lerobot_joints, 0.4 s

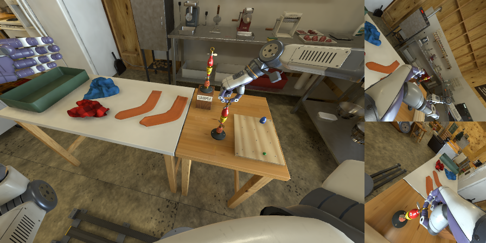R joints -47 113 41 95 138 -58 -61, 515 -336 1022, 0 0 -100, 35 94 0, 0, tips 17 37 106, 20 53 109, 7 44 69, -10 40 61, -21 39 56. L joints 48 21 17 119 83 -92 93, 479 182 1299, -4 -100 7, -98 6 20, 96, tips 15 12 123, 21 -106 124, 4 -106 125, -13 -107 122, -28 -104 102. Torso joints 675. Camera 127 -21 1387, 66 -19 -73, -27 -96 0
{"right_j1.pos": -46.8, "right_j2.pos": 113.4, "right_j3.pos": 40.6, "right_j4.pos": 95.3, "right_j5.pos": 137.5, "right_j6.pos": -58.3, "right_j7.pos": -61.1, "right_grip.pos": 0, "right_thumb_x.pos": 17.3, "right_thumb_y.pos": 36.6, "right_thumb_z.pos": 106.4, "right_index_x.pos": 19.9, "right_index_y.pos": 52.8, "right_index_z.pos": 108.7, "right_middle_x.pos": 6.6, "right_middle_y.pos": 43.9, "right_middle_z.pos": 69.2, "right_ring_x.pos": -9.9, "right_ring_y.pos": 40.4, "right_ring_z.pos": 61.1, "right_little_x.pos": -20.7, "right_little_y.pos": 39.3, "right_little_z.pos": 55.6, "left_j1.pos": 48.1, "left_j2.pos": 21.0, "left_j3.pos": 17.0, "left_j4.pos": 119.5, "left_j5.pos": 82.5, "left_j6.pos": -91.7, "left_j7.pos": 92.7, "left_grip.pos": 100, "left_thumb_x.pos": 15.0, "left_thumb_y.pos": 12.0, "left_thumb_z.pos": 123.1, "left_index_x.pos": 21.1, "left_index_y.pos": -105.6, "left_index_z.pos": 124.2, "left_middle_x.pos": 4.0, "left_middle_y.pos": -106.2, "left_middle_z.pos": 125.3, "left_ring_x.pos": -12.6, "left_ring_y.pos": -106.9, "left_ring_z.pos": 121.5, "left_little_x.pos": -28.2, "left_little_y.pos": -104.4, "left_little_z.pos": 102.2, "t1.pos": 675.1}

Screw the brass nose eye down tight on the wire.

{"right_j1.pos": -34.7, "right_j2.pos": 110.1, "right_j3.pos": 29.8, "right_j4.pos": 105.7, "right_j5.pos": 120.7, "right_j6.pos": -45.2, "right_j7.pos": -27.7, "right_grip.pos": 0, "right_thumb_x.pos": 19.1, "right_thumb_y.pos": 46.9, "right_thumb_z.pos": 101.1, "right_index_x.pos": 20.8, "right_index_y.pos": 42.2, "right_index_z.pos": 102.3, "right_middle_x.pos": 6.6, "right_middle_y.pos": 43.9, "right_middle_z.pos": 64.4, "right_ring_x.pos": -9.9, "right_ring_y.pos": 41.6, "right_ring_z.pos": 56.7, "right_little_x.pos": -21.2, "right_little_y.pos": 40.3, "right_little_z.pos": 52.5, "left_j1.pos": 48.1, "left_j2.pos": 20.9, "left_j3.pos": 16.8, "left_j4.pos": 119.5, "left_j5.pos": 82.4, "left_j6.pos": -91.7, "left_j7.pos": 92.7, "left_grip.pos": 100, "left_thumb_x.pos": 15.0, "left_thumb_y.pos": 12.0, "left_thumb_z.pos": 123.1, "left_index_x.pos": 21.1, "left_index_y.pos": -105.6, "left_index_z.pos": 124.2, "left_middle_x.pos": 4.0, "left_middle_y.pos": -106.2, "left_middle_z.pos": 125.3, "left_ring_x.pos": -12.6, "left_ring_y.pos": -106.9, "left_ring_z.pos": 121.5, "left_little_x.pos": -28.2, "left_little_y.pos": -104.4, "left_little_z.pos": 102.2, "t1.pos": 675.0}
